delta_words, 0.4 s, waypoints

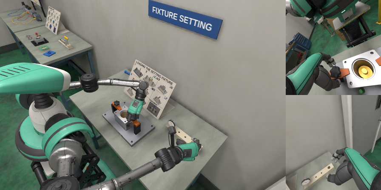R 202 676 412, 10 64 76, 99 -1 -12, 44, tips 15 17 124, 24 76 125, 7 77 125, -10 40 66, -21 39 59. L -60 811 659, 1 100 0, 54 0 84, 49, tips 15 -14 124, 24 -79 126, 6 -79 125, -10 -41 62, -22 -40 56. Base. Camera 963, 0 68 73, 100 0 0

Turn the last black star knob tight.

R right 0 open 1t500500500i500500500m500500500r500500500l500500500 L down 1 away 1 ccw 30 close 1t500500500i500500500m500499500r500500504l500500503 B500500500
